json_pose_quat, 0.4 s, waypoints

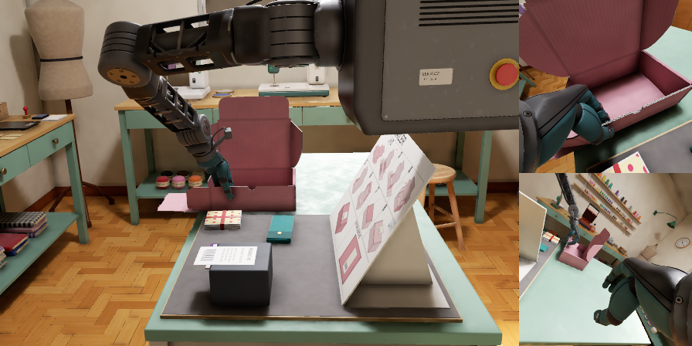R 511 -159 1039, 17 26 -95, 42 85 31, 46, tips 15 17 124, 21 78 126, 4 77 125, -12 78 122. L 482 379 868, -23 -28 -93, -97 12 20, 0, tips 16 -34 124, 20 -48 124, 5 -49 123, -12 -50 121. Base. Camera -870 338 1362, 95 -3 -31, -4 -100 -3
{"right": {"position": [0.511, -0.159, 1.039], "rotation": [0.055, 0.227, 0.961, 0.149], "gripper": 0.046, "thumb": [0.015, 0.017, 0.124], "index": [0.021, 0.078, 0.126], "middle": [0.004, 0.077, 0.125], "ring": [-0.012, 0.078, 0.122]}, "left": {"position": [0.482, 0.379, 0.868], "rotation": [0.184, 0.663, -0.725, 0.027], "gripper": 0.000, "thumb": [0.016, -0.034, 0.124], "index": [0.020, -0.048, 0.124], "middle": [0.005, -0.049, 0.123], "ring": [-0.012, -0.050, 0.121]}, "base": [0.000, 0.000, 0.000]}

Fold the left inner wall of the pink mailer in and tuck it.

{"right": {"position": [0.525, -0.143, 1.068], "rotation": [0.031, 0.183, 0.979, 0.088], "gripper": 0.045, "index": [0.021, 0.077, 0.125]}, "left": {"position": [0.480, 0.380, 0.863], "rotation": [0.184, 0.664, -0.724, 0.024], "gripper": 0.033, "thumb": [0.015, -0.020, 0.124], "index": [0.021, -0.071, 0.124], "middle": [0.004, -0.067, 0.124], "ring": [-0.012, -0.066, 0.121]}}
